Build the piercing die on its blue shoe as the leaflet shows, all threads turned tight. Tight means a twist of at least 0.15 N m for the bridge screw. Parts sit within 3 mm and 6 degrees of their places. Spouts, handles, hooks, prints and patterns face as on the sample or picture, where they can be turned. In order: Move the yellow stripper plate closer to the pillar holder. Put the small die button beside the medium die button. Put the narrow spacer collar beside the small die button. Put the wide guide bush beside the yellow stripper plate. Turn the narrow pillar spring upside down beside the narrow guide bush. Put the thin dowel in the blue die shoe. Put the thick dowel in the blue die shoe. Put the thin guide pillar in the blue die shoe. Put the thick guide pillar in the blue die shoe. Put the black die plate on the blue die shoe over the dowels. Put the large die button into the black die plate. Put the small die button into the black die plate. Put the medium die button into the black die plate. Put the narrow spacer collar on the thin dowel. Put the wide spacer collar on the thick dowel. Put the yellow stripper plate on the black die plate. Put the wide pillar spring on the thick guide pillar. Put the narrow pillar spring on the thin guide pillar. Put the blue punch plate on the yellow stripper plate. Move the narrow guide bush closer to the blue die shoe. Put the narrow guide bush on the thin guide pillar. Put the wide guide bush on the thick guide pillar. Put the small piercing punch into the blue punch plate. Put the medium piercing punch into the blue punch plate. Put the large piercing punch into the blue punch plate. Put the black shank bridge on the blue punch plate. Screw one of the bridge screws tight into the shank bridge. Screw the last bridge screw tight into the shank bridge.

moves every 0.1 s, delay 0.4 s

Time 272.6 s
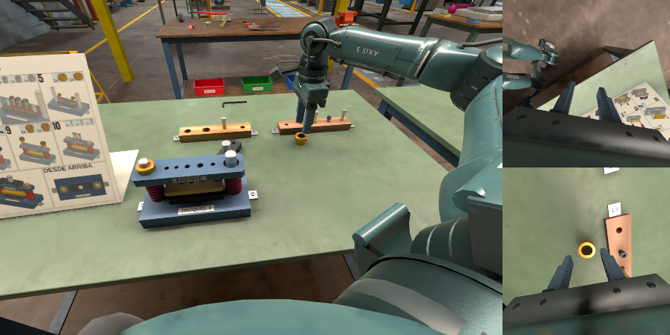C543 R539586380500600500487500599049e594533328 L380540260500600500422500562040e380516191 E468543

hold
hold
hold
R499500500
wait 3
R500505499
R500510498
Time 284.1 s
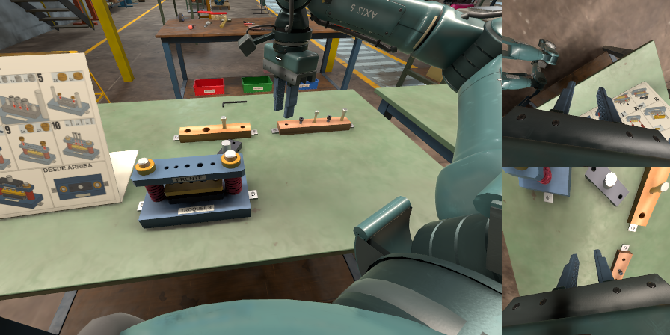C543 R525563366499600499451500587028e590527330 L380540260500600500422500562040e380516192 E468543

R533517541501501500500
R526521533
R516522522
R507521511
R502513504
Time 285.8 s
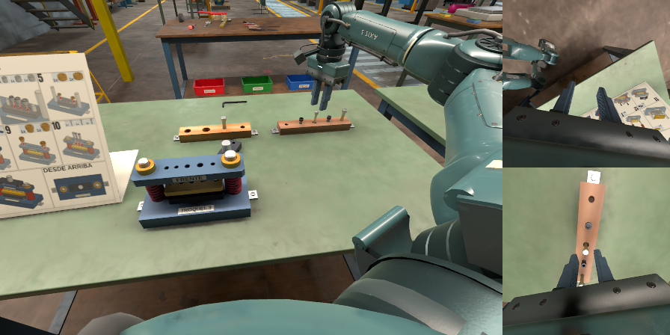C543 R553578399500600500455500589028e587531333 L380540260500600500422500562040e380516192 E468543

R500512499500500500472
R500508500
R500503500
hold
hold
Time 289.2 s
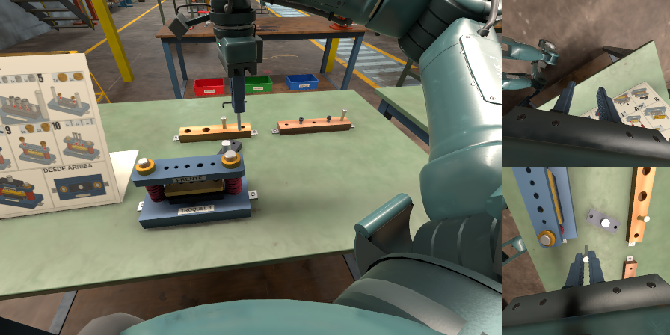C543 R492553345500600501477499597010e565514336 L380540260500600500422500562040e380516192 E468543

R471505475500504501500
R482511484
R492511492500501500500
R497506498
hold
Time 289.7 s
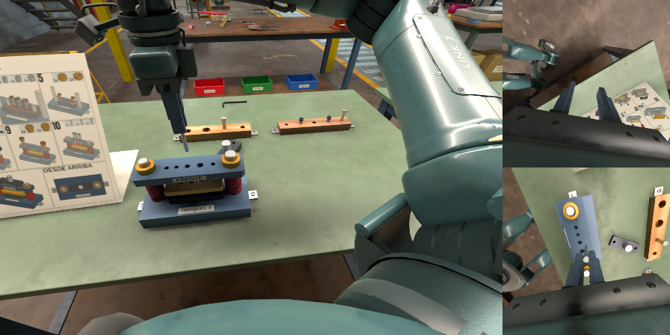C543 R470553326500600500486500599010e544508335 L380540260500600500422500562040e380516192 E468543

hold
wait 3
R501500500
hold
hold
hold
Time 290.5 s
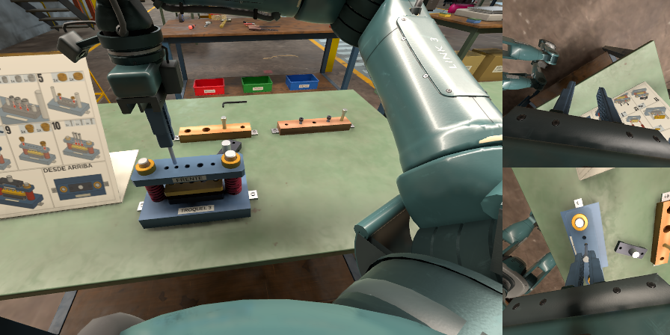C543 R468556324500600500487500599010e542509336 L380540260500600500422500562040e380516192 E468543

R500502500
R500505500e501499500
R500506500e501499500
R500505500
R500505500
R500505500
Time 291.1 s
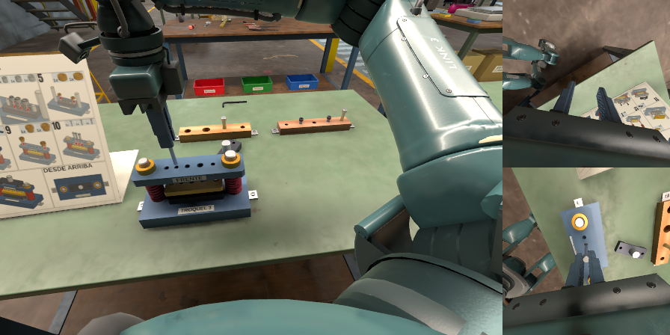C543 R468557324500600500487500599010e542509336 L380540260500600500422500562040e380516191 E468543

R500504500
hold
hold
R500507501
R500512501
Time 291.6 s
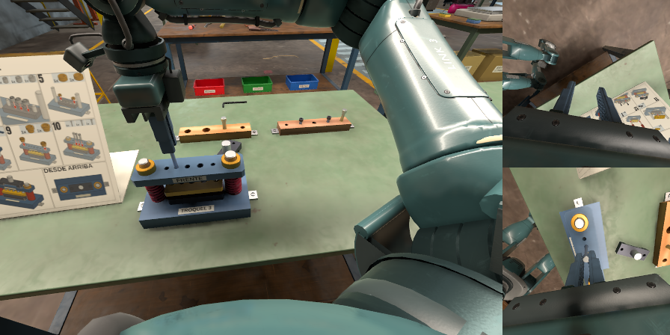C543 R468559324500600500487500599010e542510336 L380540260500600500422500562040e380516192 E468543

R500515501
R500517501
R500518501
R500518501
R500517501
R500516501
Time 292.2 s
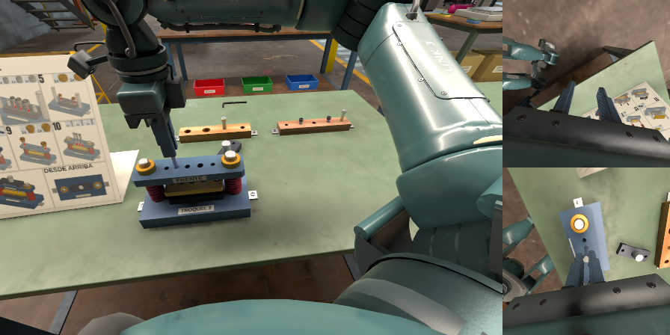C543 R468562324500600500487500599010e542512337 L380540260500600500422500562040e380516192 E468543

R500513501
hold
hold
hold
R500506500
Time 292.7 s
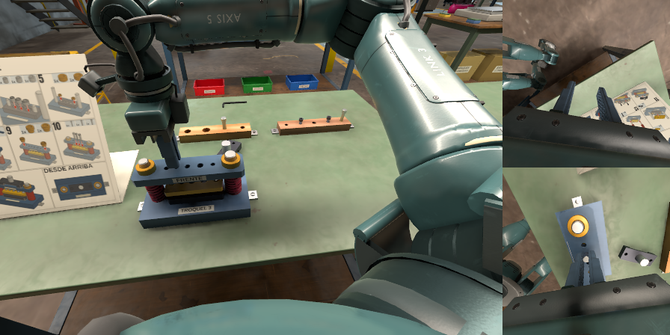C543 R468569324500600500487500599010e542514338 L379540260500600500422500562040e380516192 E468543

R500507500
R500510501
R501512501
R501510501
hold
hold
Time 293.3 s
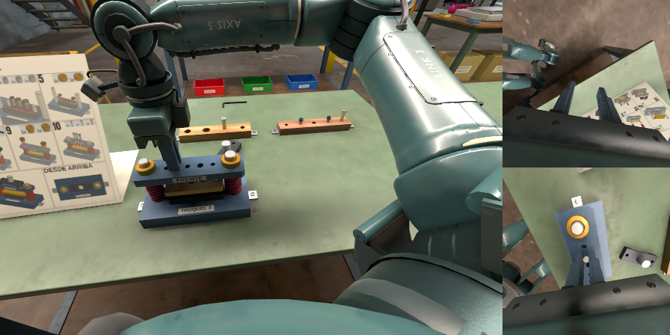C543 R468570324500600500487500599010e542515338 L380540260500600500422500562040e380516192 E468543

R500505500500500499510
R500500500500500499508
R500499500
hold
hold
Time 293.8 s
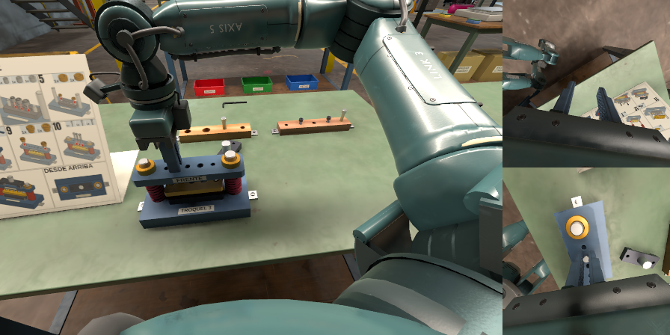C543 R468570324500600500487500599011e542515338 L380540260500600500422500562040e380516192 E468543

hold
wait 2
R504489503
R512479509500499500510
R529482521500498500500
R544492531500497500500e546503500
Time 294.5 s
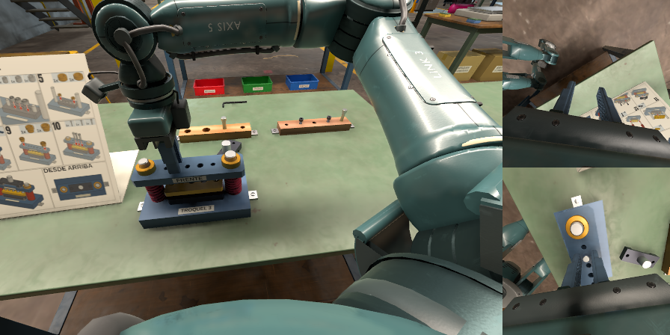C543 R468570324500600500487500599018e542515338 L380540260500600500422500562040e380516192 E468543

R551498537500495500500e553507498
R554500538500495500500
R554501538500495500500
R554503538499495499500
R553503539500495499500
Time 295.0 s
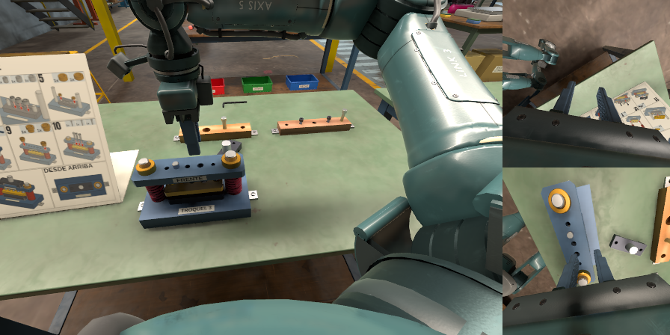C543 R482563335500600500483500599028e561515337 L380540260500600500422500562040e380516192 E468543

R553504538500495499500
R553504538500495499500e530510487
R553504538500495500500
R553504538500495500500
R554506538500495499500
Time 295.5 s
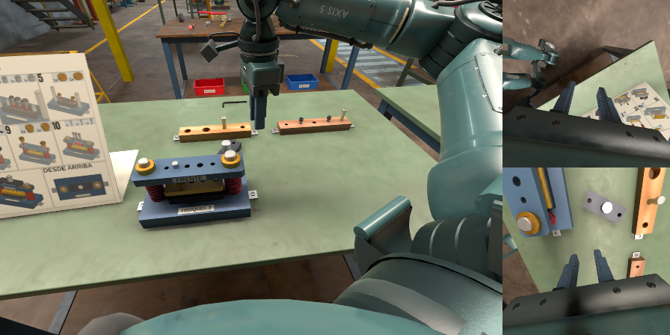C543 R512564356499600500474500597028e585524332 L380540260500600500422500562040e380516192 E468543

R553506538500495499500
R552506538500495500500
R552508538501495500500
R552510538501495500500e498499502
R547513535500495499500
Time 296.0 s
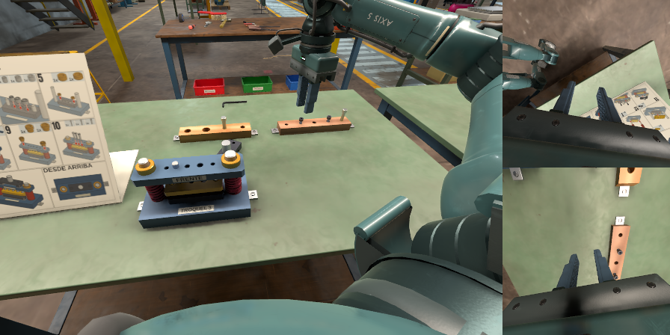C543 R542566377500600499465500594028e595530327 L380540260500600500422500562040e380516192 E468543

R539515530501495499500
R526519521
R514519512
R504512505501499500500
R500504502
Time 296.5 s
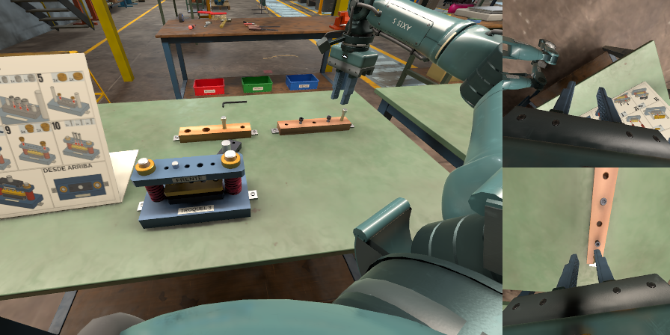C543 R569572397500600499456501590028e594531328 L380540260500600500422500562040e380516192 E468543

hold
hold
hold
hold
R498500500
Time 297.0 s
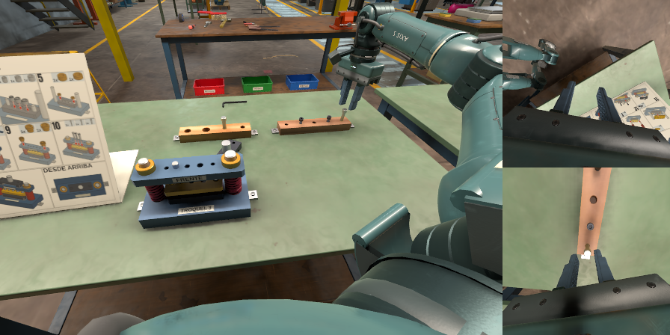C543 R575578402500600500454500589028e593532329 L380540260500600500422500562040e380516192 E468543

hold
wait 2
R501504501
R501509501
R500512501
R500511501500500500478
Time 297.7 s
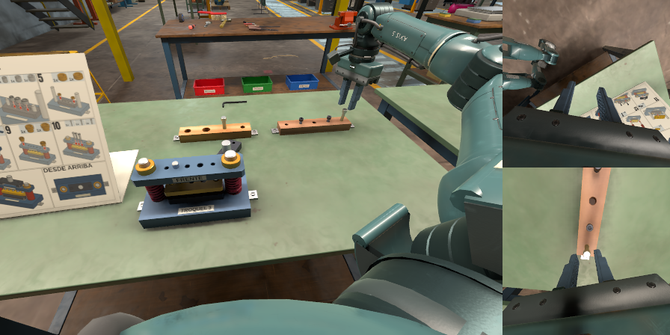C543 R575578402500600500454500589028e593532329 L380540260500600500422500562040e380516192 E468543

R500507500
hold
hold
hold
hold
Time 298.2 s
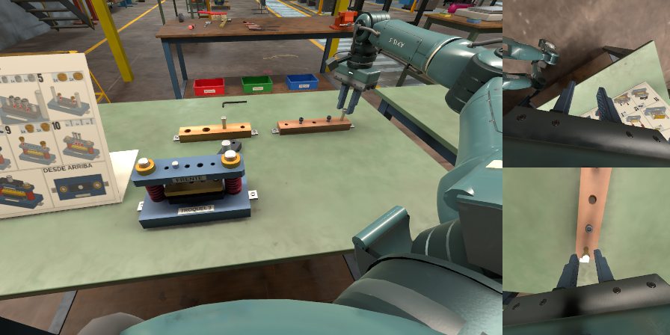C543 R575583402500600500454500589018e593534329 L380540260500600500422500562040e380516192 E468543

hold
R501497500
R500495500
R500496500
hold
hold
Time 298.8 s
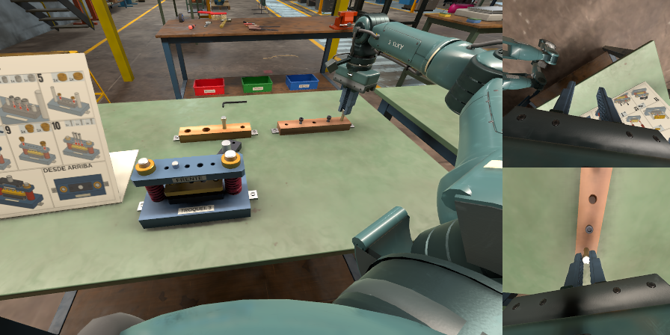C543 R575583402500600500454500589012e593534329 L380540260500600500422500562040e380516191 E468543

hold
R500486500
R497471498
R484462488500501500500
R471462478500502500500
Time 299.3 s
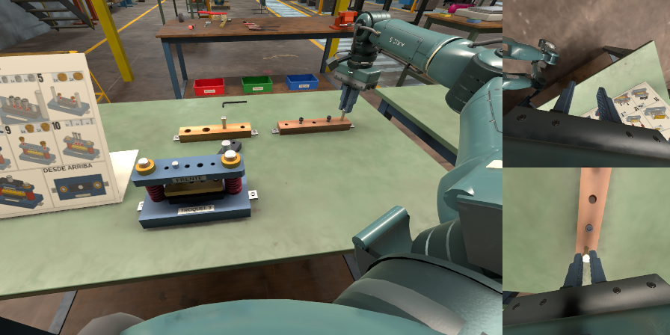C543 R575582402500600500454500589013e593533329 L380540260500600500422500562040e380516192 E468543

R461469469500504500500
R454477463499505500500e506493494
R451483461499505500500
R450486460499505500500
R449488460500505500500
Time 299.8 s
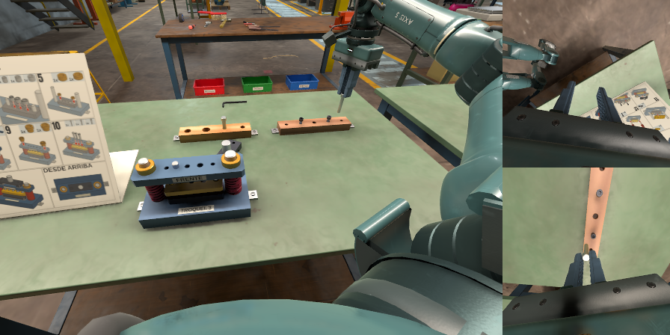C543 R564564393500600501457499590012e595529327 L380540260500600500422500562040e380516192 E468543

R448489460500506500500
R448490460499506501500e485487507
R448491459499505501500
R448491459500505501500
R448492459500505501500
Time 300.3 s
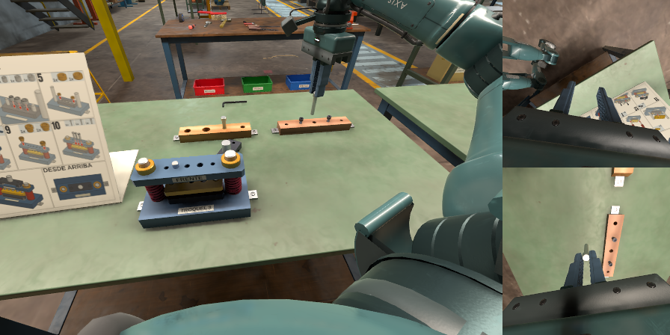C543 R536556372501600501466499594012e593526328 L380540260500600500422500562040e380516192 E468543

R447493459499506501500e467482510
R447494459499506500500e463479508
R448495460500506500500e459480507
R449497460500505501500e457482505
R453501463499505501500e458485503
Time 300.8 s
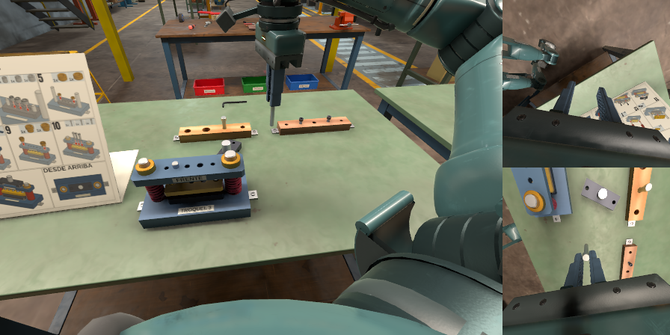C543 R508552349500600501476499597012e579517333 L380540260500600500422500562040e380516192 E468543

R459506468499505501500e462490501
R473514479
R486518490500501500500
R495512497
R499504499
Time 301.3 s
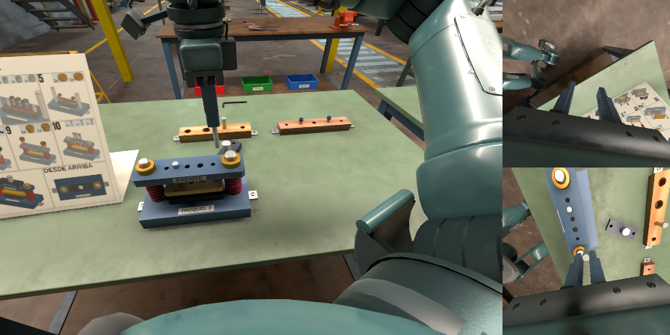C543 R483551328500600500486500599012e557508335 L380540260500600500422500562040e380516192 E468543

R500500500500500501500
hold
R499498500
R495492499
R490488499
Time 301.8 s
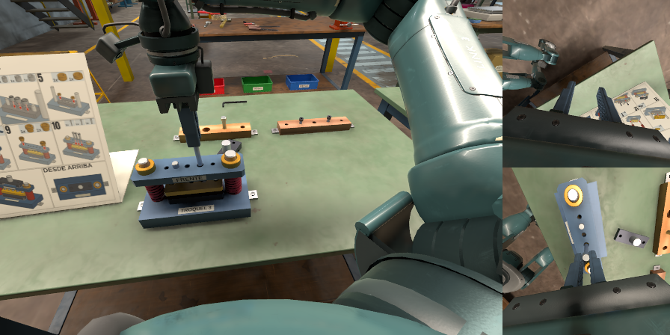C543 R479556325500600500487500599012e553509336 L380540260500600500422500562040e380516192 E468543

R487495499
R488504499
R493506499
hold
hold
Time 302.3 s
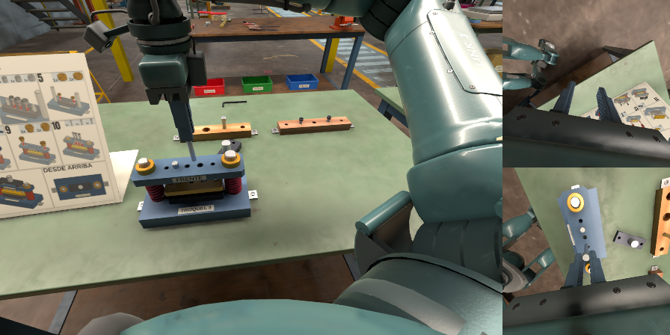C543 R475553325500600500487500599012e550508335 L380540260500600500422500562040e380516192 E468543

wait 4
R501500500
hold
hold
hold
R499502500
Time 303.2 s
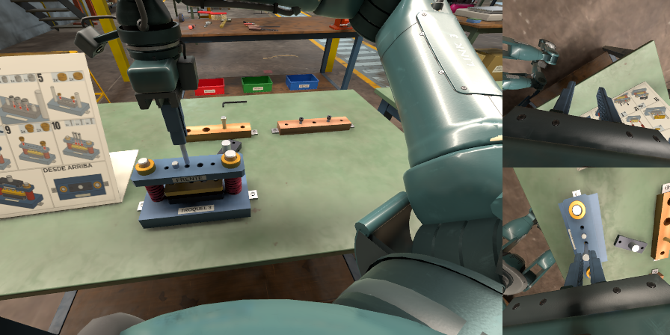C543 R474555325500600500487500599012e548508335 L380540260500600500422500562040e380516192 E468543

R498503500
R498504500
R499504500
R500505499
R500505500
R500503500
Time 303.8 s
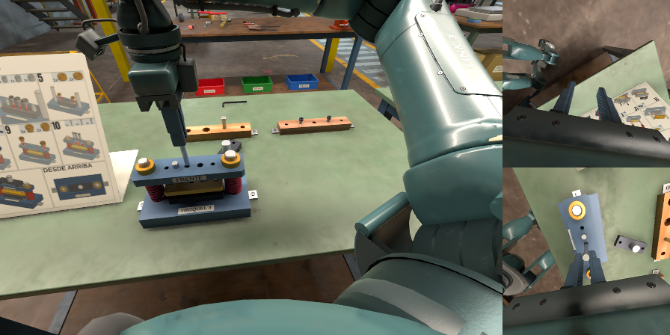C543 R473556325500600500487500599012e548508336 L380540260500600500422500562040e380516192 E468543

hold
R500502500
hold
R500503500
R500505500
R500508500
R500510501
R500512501
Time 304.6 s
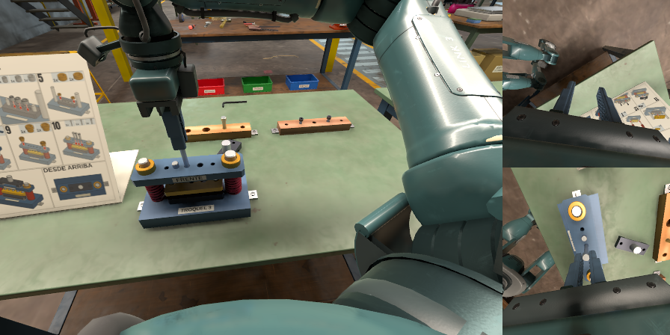C543 R473557325500600500487500599012e548509336 L380540260500600500422500562040e380516192 E468543

R500513501
R500513500
R500511500
hold
hold
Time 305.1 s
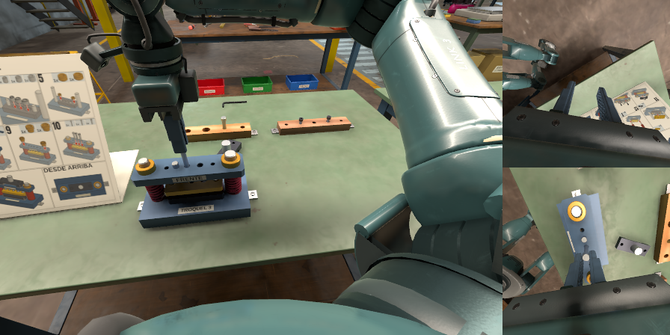C543 R473560325499600500487500599012e548510337 L380540260500600500422500562040e380516192 E468543

hold
R500503501500500499510
R500501500500500499507
R500502500
R500503500
R500503500
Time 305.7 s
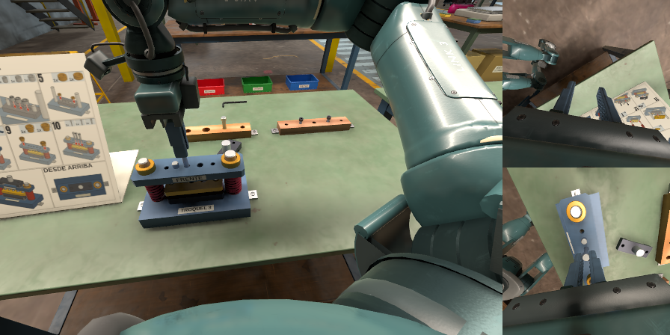C543 R473562325499600500487500599012e547511337 L380540260500600500422500562040e380516192 E468543

hold
hold
R500500500500500500481
hold
hold
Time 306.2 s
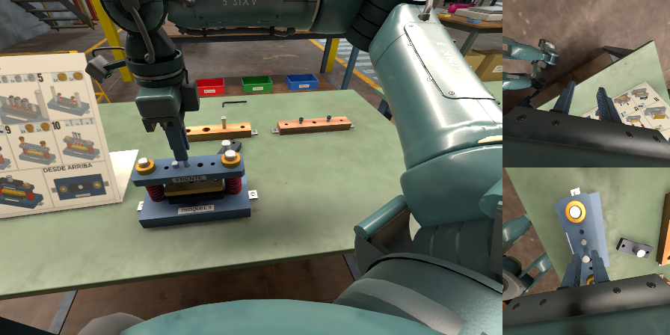C543 R473563325500600500487500599019e547511337 L380540260500600500422500562040e380516192 E468543

hold
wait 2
R500508500
R500515500e501502501
R500520501
R500519501
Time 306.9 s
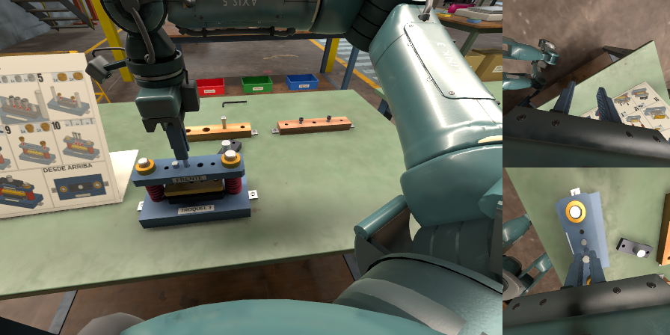C543 R473563325500600500487500599012e547511337 L380540260500600500422500562040e380516192 E468543

R500514500
R500509500
hold
hold
R500508500
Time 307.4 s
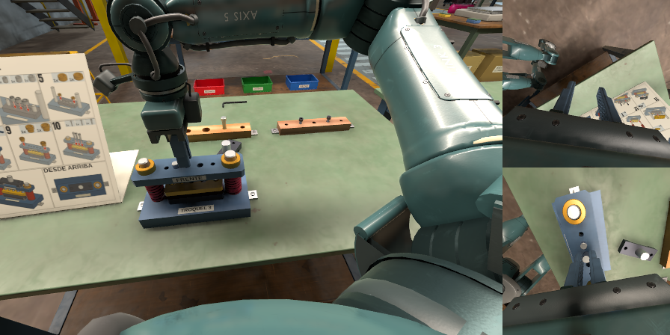C543 R473568325500600501487499599012e547513337 L380540260500600500422500562040e380516192 E468543

R500510500
R501512501
R501514501
hold
hold
hold
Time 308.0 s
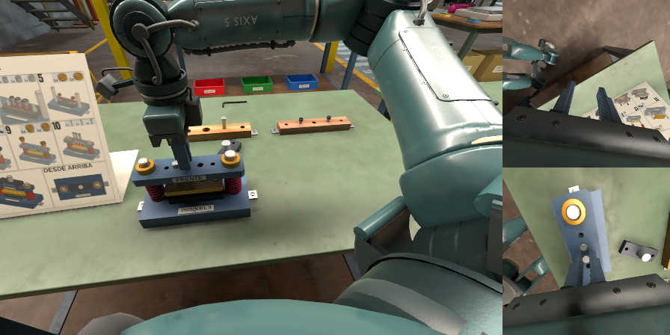C543 R473570325500600501487499599012e547513338 L380540260500600500422500562040e380516192 E468543

R500505500500500499510
R500501500500500499508
R500500498
hold
hold
hold
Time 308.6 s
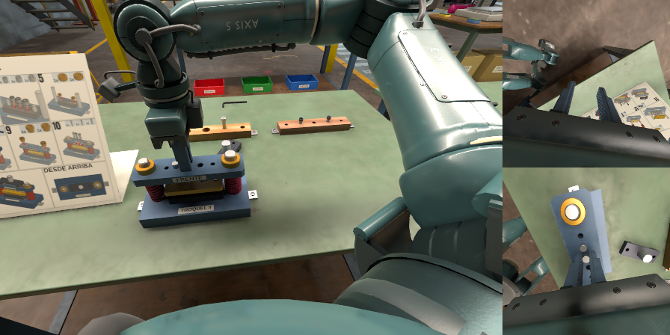C543 R473570325500600500488500599021e547513338 L380540260500600500422500562040e380516191 E468543

hold
hold
R500489504
R502479511500499500508
R505482529500496501500
R508492547499493500500
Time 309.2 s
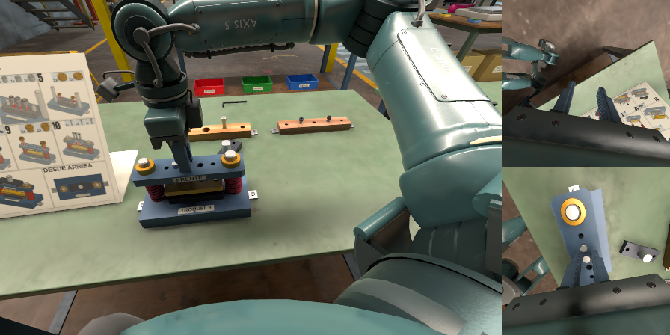C543 R473570325500600500487500599020e547513338 L380540260500600500422500562040e380516192 E468543

R509500558499492499500
R509504560500491500500
R510506560501491500500
R511508561501491500500e495508503
R510511561500490500500e488509503
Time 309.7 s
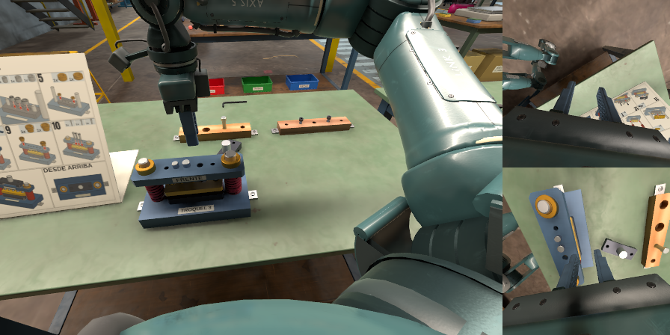C543 R476563344500600499478501598028e551515338 L380540260500600500422500562040e380516191 E468543

R508512559500490500500e482510502
R507517552501491500500
R506520542501493500500
R504522527501495500500
R501521513
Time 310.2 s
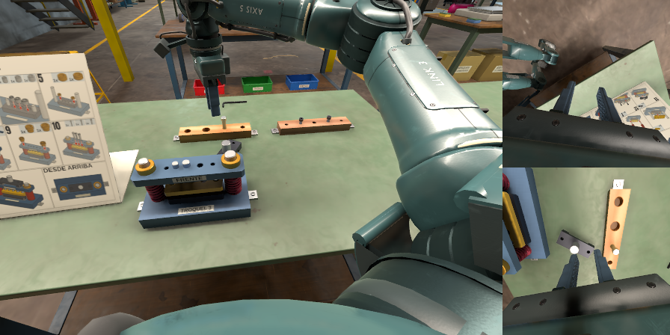C543 R481569380500600499460501592028e546521340 L380540260500600500422500562040e380516191 E468543

R500513504
hold
R499501500
hold
R500501500
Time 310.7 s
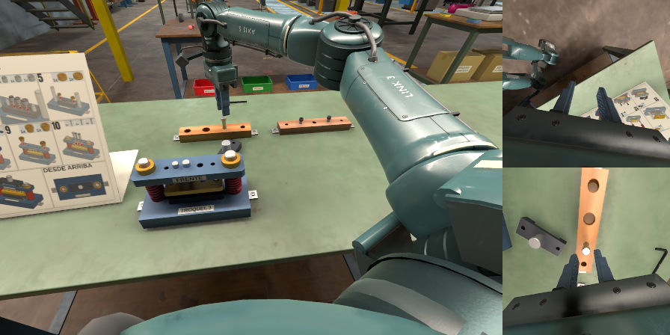C543 R483578390500600500454500589028e540527341 L380540260500600500422500562040e380516191 E468543

R499505499
R499509499
R499512499
R500511499500500500479
R500507499
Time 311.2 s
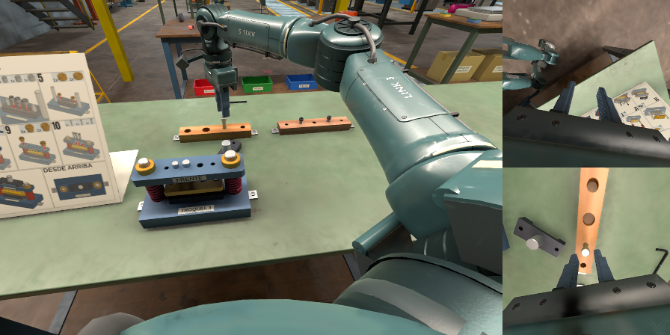C543 R483579390500600500454500589028e540527341 L380540260500600500422500562040e380516192 E468543

R500503500
hold
hold
R500498500
R500496500
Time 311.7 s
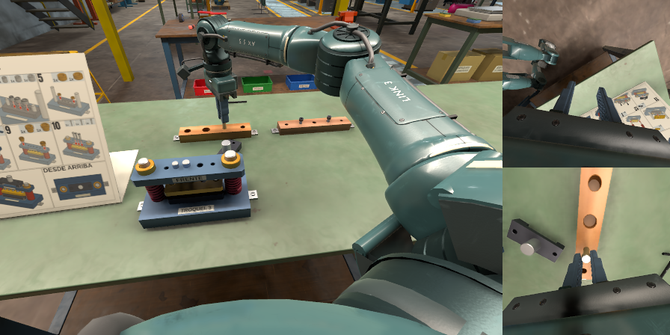C543 R482583389500600500454500589015e541529342 L380540260500600500422500562040e380516192 E468543

R499495500
hold
hold
R500500500
R500498500
R500486500
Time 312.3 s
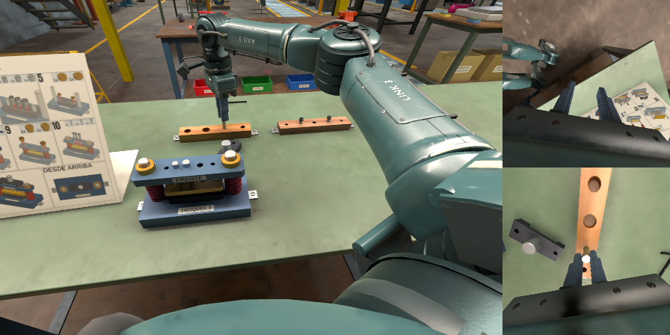C543 R482582389500600500454500589014e541529341 L380540260500600500422500562040e380516192 E468543

R500472497
R499460485500502500500
R498456470500504500500
R498463455500507500500
R497473444500509500500
R497480438499509500500
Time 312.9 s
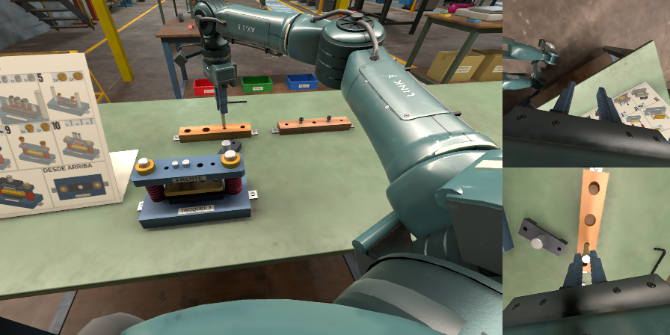C543 R482571387500600500455500590014e542524340 L380540260500600500422500562040e380516191 E468543

R497483436499510500500e516484494
R496486436499510500500e511483493
R496488436499510500500
R496493440499510500500
R497498448500509500500
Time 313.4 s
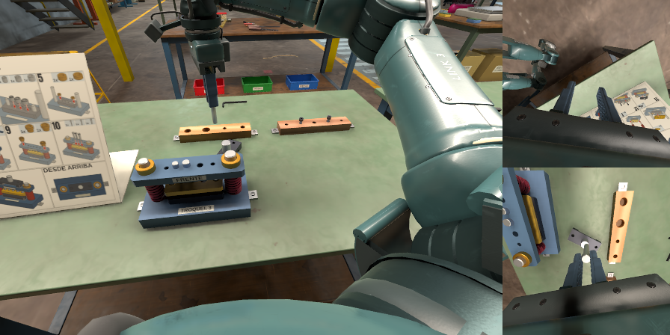C543 R481556356500600501470499595014e553514338 L380540260500600500422500562040e380516192 E468543

R498506464500506500500
R498512480499503500500
R499510492
R500504498
hold
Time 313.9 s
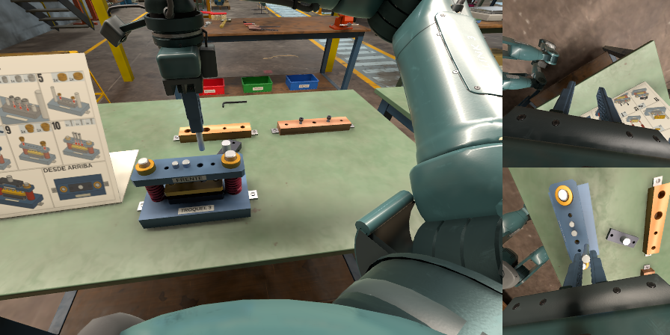C543 R480554328500600501486499599014e554508335 L380540260500600500422500562040e380516192 E468543

hold
R499502500
R498503500
R498504500
R499504500
R500505500
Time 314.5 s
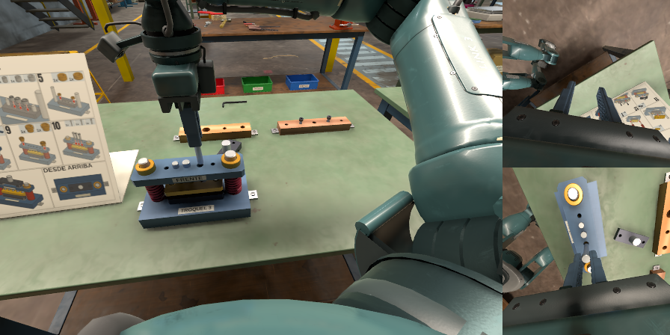C543 R479556325500600500487500599014e554509336 L380540260500600500422500562040e380516192 E468543

R500505500
R500505500
hold
hold
R500508500
